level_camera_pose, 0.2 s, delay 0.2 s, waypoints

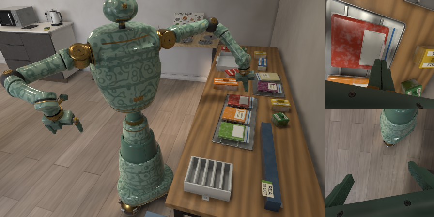R -463 608 775, -1 94 34, 100 0 3, 110. L 507 727 1272, 22 97 -8, 92 -23 -32, 0. Base. Camera 1702, -3 55 83, 100 6 0
R384652444499594534600500503110 L627682568522597492592477468000 B500500500

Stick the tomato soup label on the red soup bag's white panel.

L626694568523597492592476468000
